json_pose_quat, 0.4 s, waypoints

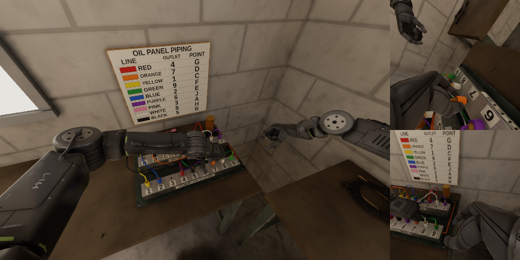R 497 -265 178, -20 57 -80, 97 21 -9, 16, tips 13 19 104, 13 59 105, 5 36 63, -8 33 56, -18 33 50. L 494 -80 71, 26 10 -96, -31 95 1, 4, tips 12 -27 104, 13 -50 106, 5 -38 52, -9 -36 47, -19 -35 42. Base. Head 0 42. Camera 138 -2 569, 74 0 -67, 0 -100 0
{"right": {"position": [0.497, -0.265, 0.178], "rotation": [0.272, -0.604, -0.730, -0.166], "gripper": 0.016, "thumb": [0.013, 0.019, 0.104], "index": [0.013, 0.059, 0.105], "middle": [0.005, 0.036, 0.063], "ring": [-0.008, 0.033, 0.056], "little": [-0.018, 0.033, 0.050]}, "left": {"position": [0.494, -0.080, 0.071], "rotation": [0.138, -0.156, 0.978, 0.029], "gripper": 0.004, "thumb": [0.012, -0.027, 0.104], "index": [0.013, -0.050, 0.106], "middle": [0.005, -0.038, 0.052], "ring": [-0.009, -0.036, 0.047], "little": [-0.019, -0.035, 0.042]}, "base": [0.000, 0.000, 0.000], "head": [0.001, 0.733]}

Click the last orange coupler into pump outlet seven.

{"right": {"middle": [0.005, 0.036, 0.062], "ring": [-0.008, 0.034, 0.056], "little": [-0.018, 0.033, 0.051]}, "left": {"position": [0.492, -0.078, 0.069], "rotation": [0.139, -0.158, 0.977, 0.012], "gripper": 0.000, "thumb": [0.015, -0.049, 0.096], "index": [0.018, -0.027, 0.096], "middle": [0.005, -0.038, 0.053], "little": [-0.018, -0.035, 0.042]}}
